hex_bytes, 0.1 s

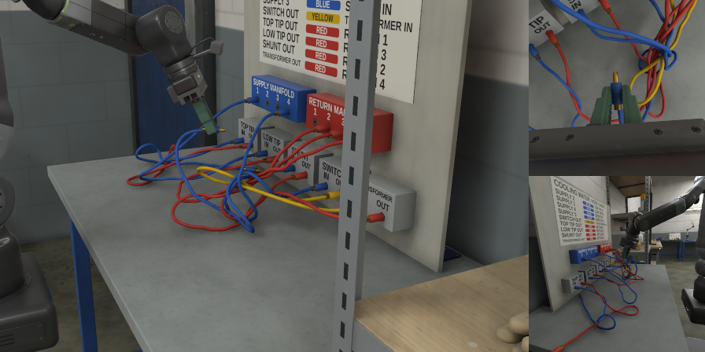R -110 306 1252, 42 91 0, -1 0 -100, 13. Base. Camera 498, 0 31 95, 100 -1 0

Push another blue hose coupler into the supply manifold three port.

8D77027FA88E8186D4FF5800800800
